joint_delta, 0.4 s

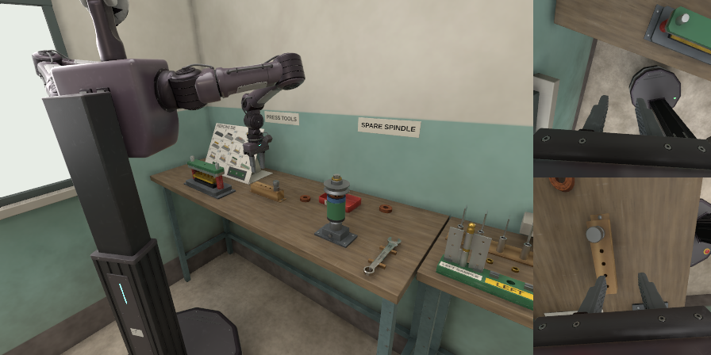R joints 105 66 -125 116 -68 -4 77, 395 -306 155, 0 0 -100, -87 50 0, 45. L joints 132 54 -127 114 -79 20 -52, 441 271 316, 0 0 -100, -27 -96 0, 38. Torso joints 871. Base. Camera -684 -657 561, 89 26 -37, 25 -97 -8

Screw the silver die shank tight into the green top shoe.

R478571487413522501349500 L499499500498500500499500 B500500500
